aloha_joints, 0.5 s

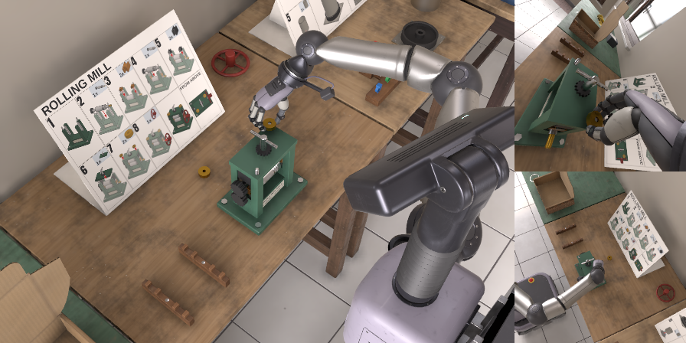R joints 131 62 43 87 -42 -58 -56, 517 -257 194, -1 -1 -100, 48 88 -1, 23, tips 12 24 104, 18 59 105, 3 59 105, -10 55 102. Torso joints 732. Base. Camera -21 465 1241, 37 -46 -81, -78 -62 0
[2.279, 1.089, 0.754, 1.518, -0.737, -1.017, -0.976, 0.28, 0.012, 0.024, 0.104, 0.018, 0.059, 0.105, 0.003, 0.059, 0.105, -0.010, 0.055, 0.102, 0.732, 0.000, 0.000, 0.000]

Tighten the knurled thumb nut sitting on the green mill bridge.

[2.766, 0.711, 0.090, 1.934, -1.315, -0.412, 0.659, 0.09, 0.016, 0.050, 0.094, 0.017, 0.040, 0.100, 0.004, 0.050, 0.103, -0.010, 0.052, 0.102, 0.732, 0.000, 0.000, 0.000]
